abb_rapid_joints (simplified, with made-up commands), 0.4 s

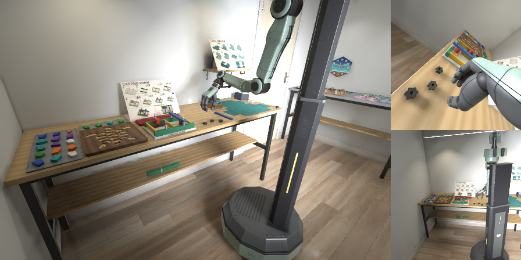R joints 27 7 93 39 -97 -84, 503 -69 89, 2 3 -100, 46 89 3, 40, tips 19 26 149, 31 85 150, 8 85 150, -14 49 80. Torso joints 832. Base. Camera -40 1166 488, 43 -81 -39, -88 -47 1
MoveAbsJ [26.9,6.5,92.9,39.2,-96.9,-84.1], v10, fine, tool0;
g_MoveTo 39.8;
Set_thumb [19.3,26.5,148.6];
Set_index [30.7,85.3,150.2];
Set_middle [8.2,85.4,150.3];
Set_ring [-13.6,48.7,79.8];
Set_torso [831.6];
Set_base [0.0,0.0,0.0];

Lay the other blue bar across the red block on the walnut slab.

MoveAbsJ [39.9,8.1,88.2,38.3,-102.9,-96.2], v300, fine, tool0;
g_MoveTo 39.9;
Set_thumb [19.3,26.3,148.6];
Set_middle [8.2,85.3,150.3];
Set_ring [-13.7,48.7,79.2];
